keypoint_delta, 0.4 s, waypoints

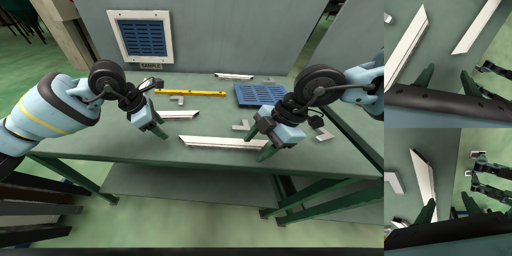R 190 327 222, -25 97 -5, 20 0 -98, 64. L -103 325 303, 40 91 14, 31 0 -95, 64. Base. Head 0 47. Camera 402, 0 73 68, 100 0 0

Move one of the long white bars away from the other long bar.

R500500501 L500500500 B531559455
